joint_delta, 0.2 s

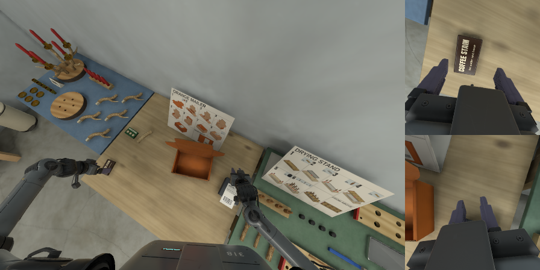R joints -24 31 -39 120 34 -55 17, 315 -185 119, 54 -1 -84, -1 -100 0, 30. L joints -19 65 -3 73 -53 -10 48, 294 625 81, 15 -4 -99, -27 -96 0, 90. Torso joints 593. Base. Camera 216 3 920, 36 2 -93, 6 -100 0

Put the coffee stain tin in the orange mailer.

L518501488478493503487500 B500500500
